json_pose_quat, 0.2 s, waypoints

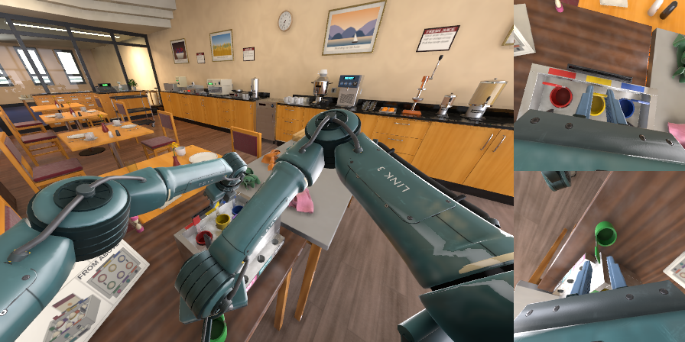R 313 -14 138, 26 -3 -96, 9 100 0, 28. L 614 -53 183, 42 26 -87, 53 -85 0, 23. Base. Camera 114 -30 584, 82 -29 -49, -33 -94 0
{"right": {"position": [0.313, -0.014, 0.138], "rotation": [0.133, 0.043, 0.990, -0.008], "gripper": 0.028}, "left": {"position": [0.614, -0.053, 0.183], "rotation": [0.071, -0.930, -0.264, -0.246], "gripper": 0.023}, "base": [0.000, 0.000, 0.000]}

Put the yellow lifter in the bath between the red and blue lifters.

{"right": {"position": [0.311, -0.015, 0.116], "rotation": [0.136, 0.049, 0.989, -0.010]}, "left": {"position": [0.614, -0.052, 0.169], "rotation": [0.070, -0.930, -0.264, -0.246], "gripper": 0.014}}
